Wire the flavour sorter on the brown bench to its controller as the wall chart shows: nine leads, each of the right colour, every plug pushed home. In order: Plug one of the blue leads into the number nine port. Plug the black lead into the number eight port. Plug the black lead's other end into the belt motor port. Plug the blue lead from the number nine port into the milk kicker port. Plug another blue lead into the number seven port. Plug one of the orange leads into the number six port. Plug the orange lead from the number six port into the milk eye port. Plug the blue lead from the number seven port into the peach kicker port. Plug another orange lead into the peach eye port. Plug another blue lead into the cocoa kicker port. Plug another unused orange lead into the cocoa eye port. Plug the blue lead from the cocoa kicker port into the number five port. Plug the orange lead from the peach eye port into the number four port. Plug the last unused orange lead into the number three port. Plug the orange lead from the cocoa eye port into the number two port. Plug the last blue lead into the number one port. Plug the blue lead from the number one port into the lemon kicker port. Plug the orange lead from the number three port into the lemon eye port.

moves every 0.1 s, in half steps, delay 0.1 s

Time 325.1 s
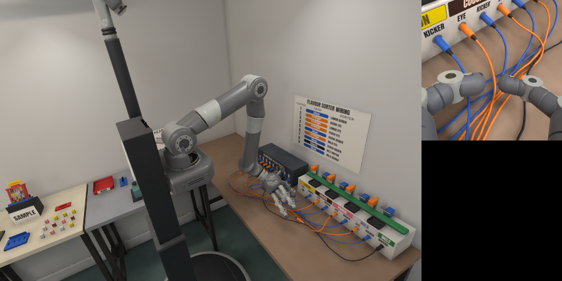C527 R573699460571558460461485409013t500481657i530625657m500517660r470624657e534561489

R488502484515530514500
R490504483514530516500
R490506483516528517500e507470446
R492508483518528516500
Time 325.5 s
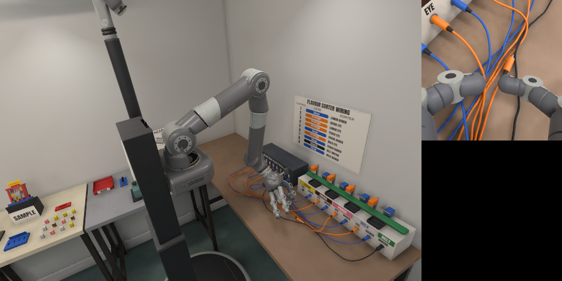C527 R570700457554569453443490419013t500481657i530625657m500517660r470624657e535554482

R495508482518528516500
R497510482518526517500
R499510483520526518500
R502512484520526516500
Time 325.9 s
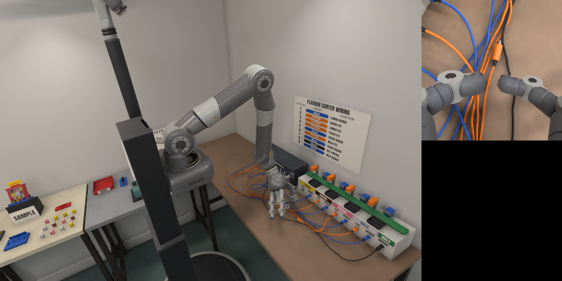C527 R568702453536581454428493431013t500481657i530625657m500517660r470624657e536549470

R504512485520526516500
R508512488520524516500
R507506491514514510500
R501502496
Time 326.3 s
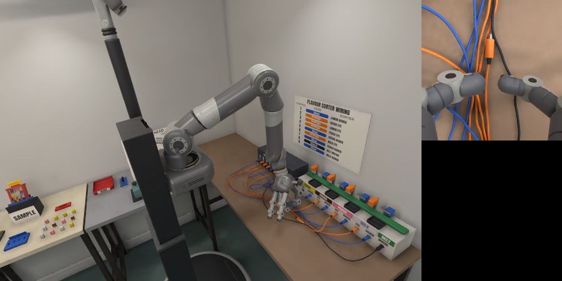C527 R569705450518590461417493445013t500481657i530625657m500517660r470624657e538547458

hold
hold
R506514485508500502500
R514528473515498506500e513518439
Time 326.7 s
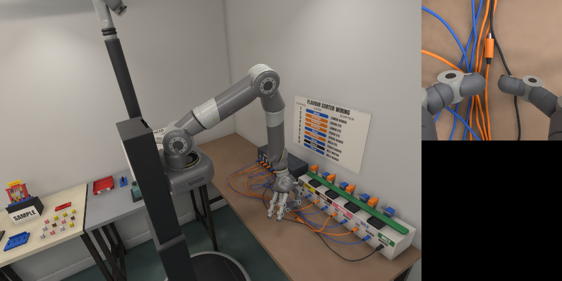C527 R569705450517591463417493445013t500481657i530625657m500517660r470624657e538547456

R517536467519498507500
R517534469517498505500
R510528480512498503500
R505522491t500505500m500496500
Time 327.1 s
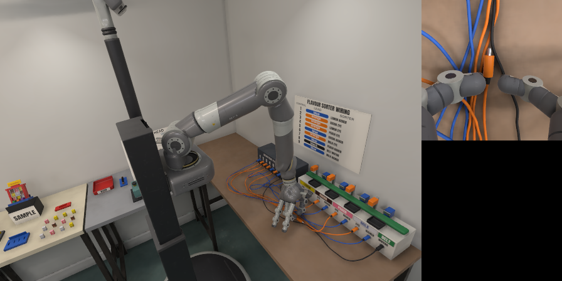C527 R572713443513596474418496443013t500481657i530625657m500517660r470624657e540552443

R502516499m500495500
R501510498t500505500
R500504500t500499500m500495500
R500502500t500500499m500498499
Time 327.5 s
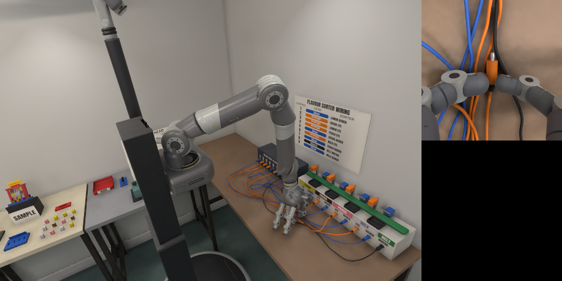C527 R572716443513596475418496443006t500485658i530625657m500514660r470624657e542555441

Rt500503498i500496504m500494497r500496503
Rt500507497i500493506m500491495r500493506
Ri500493506m500490494r500492506
Ri500492506m500489494r500492506
